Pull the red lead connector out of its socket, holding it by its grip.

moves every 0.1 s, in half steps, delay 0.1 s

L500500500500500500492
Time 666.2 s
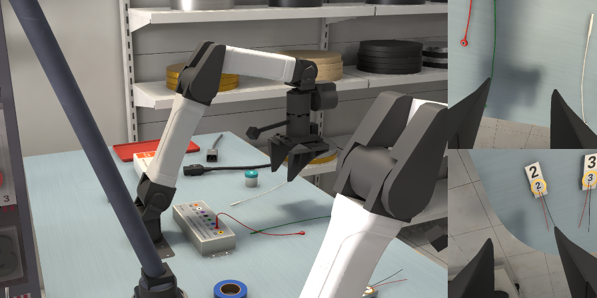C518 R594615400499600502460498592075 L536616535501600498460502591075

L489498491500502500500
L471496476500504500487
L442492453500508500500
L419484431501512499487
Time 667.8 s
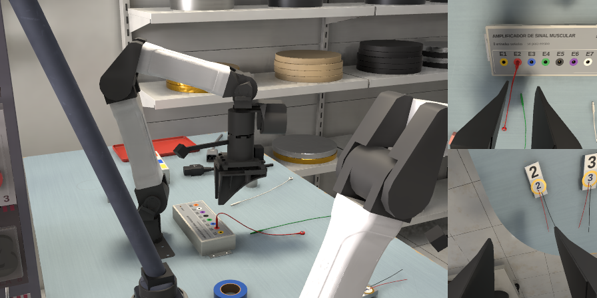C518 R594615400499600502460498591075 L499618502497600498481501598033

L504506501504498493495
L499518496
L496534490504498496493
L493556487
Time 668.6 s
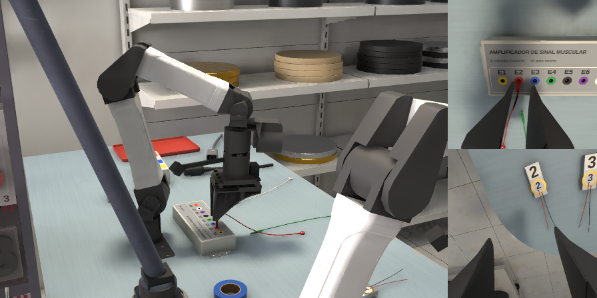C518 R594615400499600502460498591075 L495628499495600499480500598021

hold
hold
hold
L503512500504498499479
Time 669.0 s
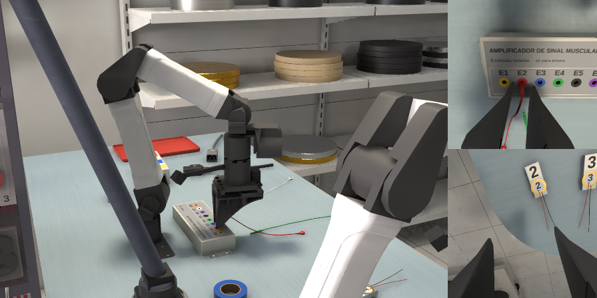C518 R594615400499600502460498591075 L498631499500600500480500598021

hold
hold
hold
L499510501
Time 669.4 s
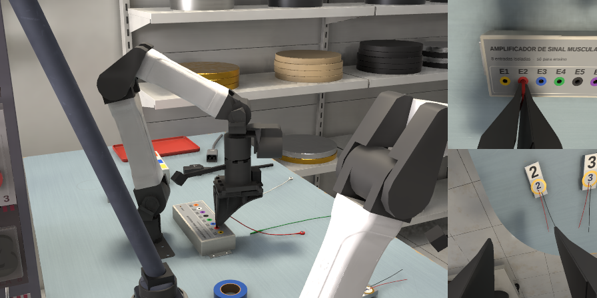C518 R594615400499600502460498591075 L498631499500600501480499598004

L497502500
L497490500
L497476500
L499462501
L500450500
L503442500
L501450499
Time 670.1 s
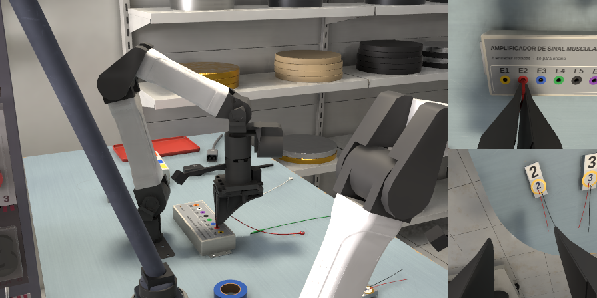C518 R594615400499600502460498591075 L498629499499600501479499598004

hold
L492480500501500501500
hold
hold
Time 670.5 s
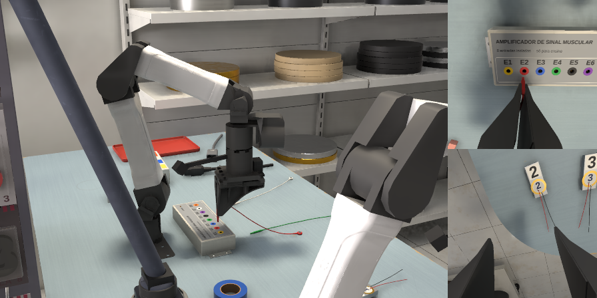C518 R594615400499600502460498591075 L498625499499600501479499598004

hold
hold
hold
L516486493499496504500
L531486486496494516500
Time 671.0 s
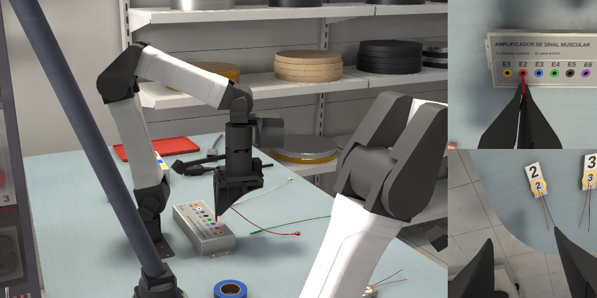C518 R594615400499600502460498591075 L497624499498600501479499598004

L551488475491490528500
L564498462487486541500
L565508453484482547500
L561516448483480551500
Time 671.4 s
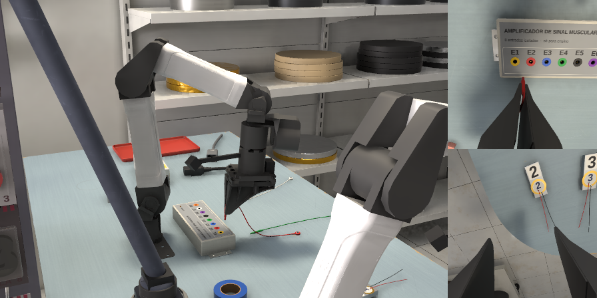C518 R594615400499600502460498591075 L504623497489599499477498597004

L551530450481478555500
L537542455480478556500
L520552463481478555500
L506554472481480552500
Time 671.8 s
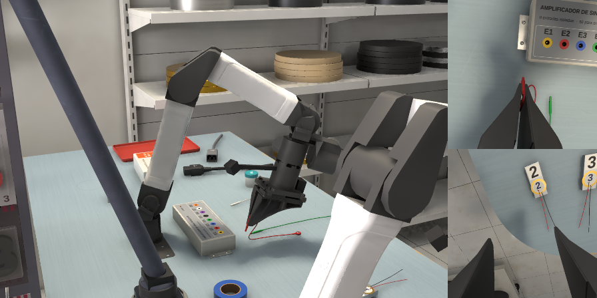C518 R594615400499600502460498591075 L515629492467594491470499596004

L499544482484482544500
L497532489488482534500
L497516491491486523500
L499502493
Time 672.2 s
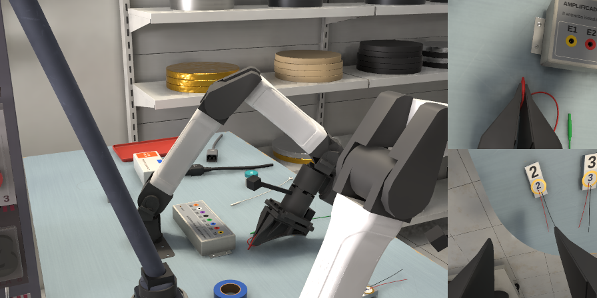C518 R594615400499600502460498591075 L516638489449584482464498593004

hold
hold
hold
hold
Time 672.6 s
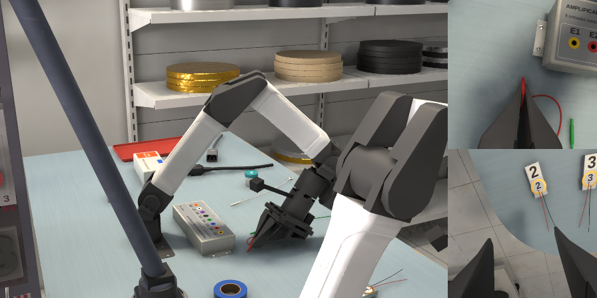C518 R594615400499600502460498591075 L515638489446582479462499593004

hold
L503500497497496506510
L503500497497496506507
hold
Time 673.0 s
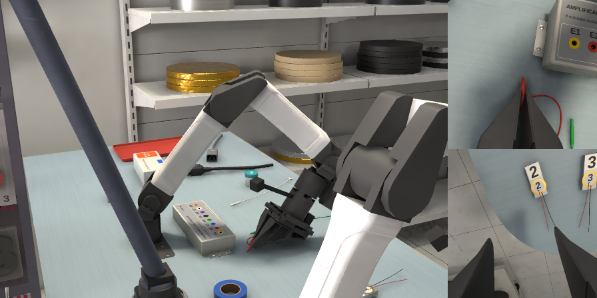C518 R594615400499600502460498591075 L515638488446582479462499593013

hold
L500500497499496507504
hold
hold
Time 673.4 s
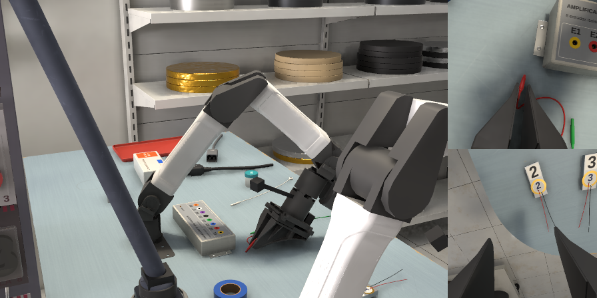C518 R594615400499600502460498591075 L516638488446582479462499593012

hold
L503490497500496500518
L503474497504496493500
L504452499509496480529
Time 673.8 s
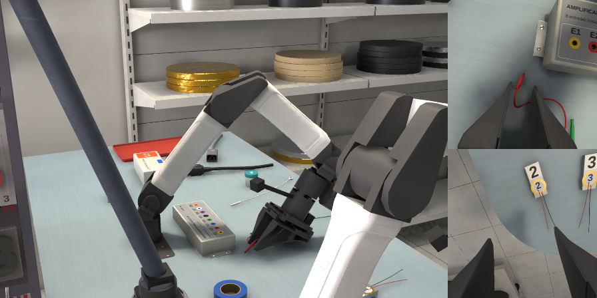C518 R594615400499600502460498591075 L515638488446582479462499593033

L507424499513496468500
L507402501517498455521
L503394503523498449500
L497406503523500455500
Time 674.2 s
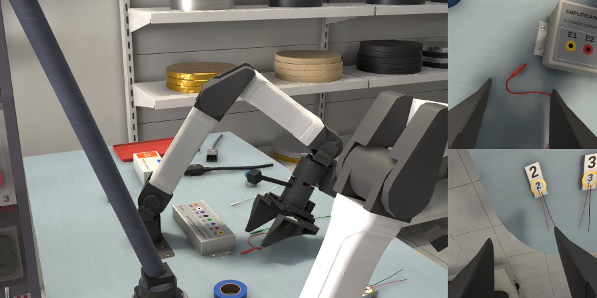C518 R594615400499600502460498591075 L517631488456588481461501592075

L491424506523498466500
L491448508519498479500
hold
L490484507510498496500
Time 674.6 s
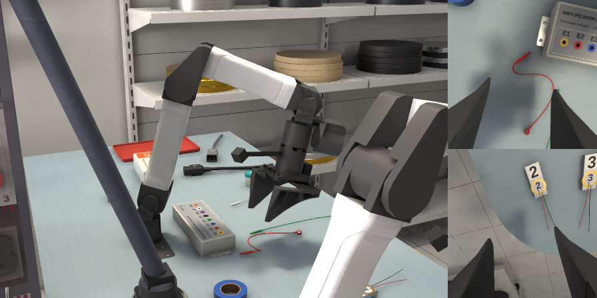C518 R594615400499600502460498591075 L518618488478597488461502592075

hold
hold
hold
hold
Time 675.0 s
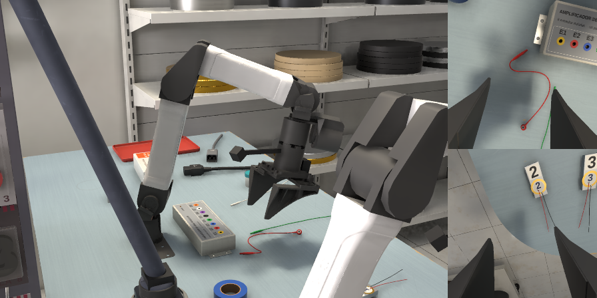C518 R594615400499600502460498591075 L518618489479597491461500592075

L492488500504500499500
hold
hold
hold
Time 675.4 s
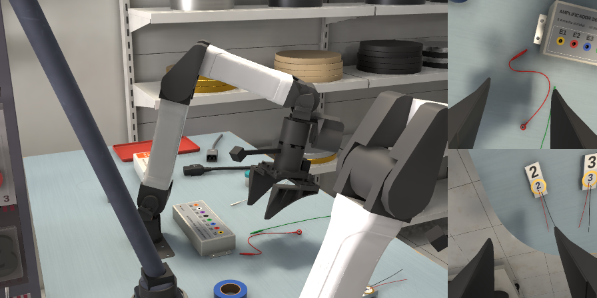C518 R594615400499600502460498591075 L518618489479597491460500592075

hold
hold
hold
hold
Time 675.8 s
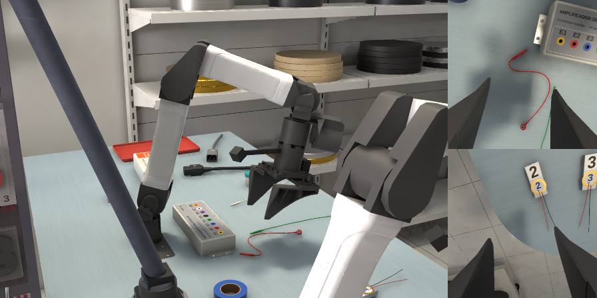C518 R594615400499600502460498591075 L518618489479597491460500592075

hold
hold
hold
hold
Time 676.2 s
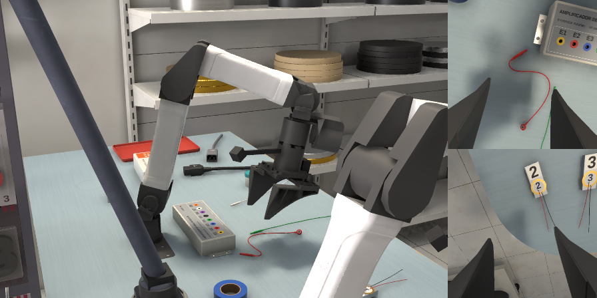C518 R594615400499600502460498591075 L518618489479597491460500592075

hold
hold
hold
hold
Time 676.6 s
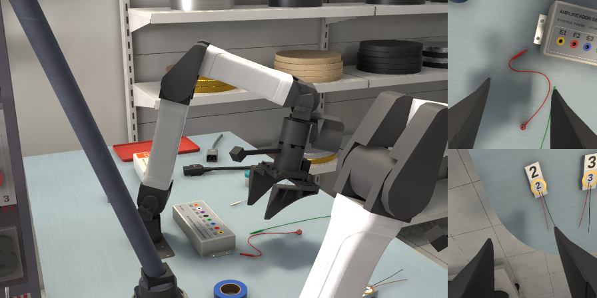C518 R594615400499600502460498591075 L518618489479597491460500592075

done
